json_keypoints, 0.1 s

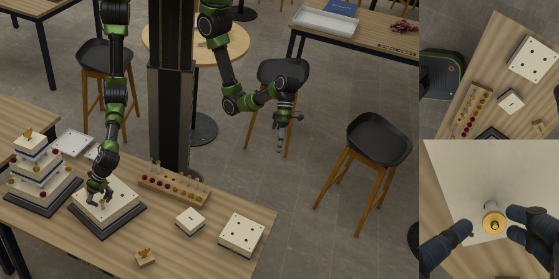R 640 -182 876, -6 3 -100, -73 68 6, 33, tips 0 -25 145, 12 25 147, -12 25 147. L 439 550 1194, 0 0 -100, 100 4 0, 126, tips 0 75 145, 12 -74 147, -12 -74 147. Base. Camera 1756 305 2293, -75 -2 -66, -10 99 7
{"right": {"points": [647.6, -185.3, 995.4, 659.5, -199.8, 874.0, 621.3, -163.8, 877.4], "thumb": [0.0, -25.1, 145.2], "index": [11.5, 24.7, 146.8], "middle": [-11.5, 24.6, 146.6]}, "left": {"points": [439.3, 550.3, 1314.0, 512.3, 553.0, 1194.0, 366.3, 547.0, 1194.1], "thumb": [0.0, 75.2, 145.4], "index": [11.5, -74.1, 146.5], "middle": [-11.5, -74.1, 146.5]}, "base": [0.0, 0.0, 0.000]}

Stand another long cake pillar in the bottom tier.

{"right": {"points": [646.5, -184.7, 1008.7, 658.5, -199.2, 887.3, 620.1, -163.2, 890.6], "thumb": [0.0, -24.7, 144.7], "index": [11.5, 24.7, 146.9], "middle": [-11.5, 24.4, 146.7]}, "left": {"points": [439.3, 550.3, 1314.0, 512.2, 553.0, 1194.0, 366.2, 546.9, 1194.0]}}
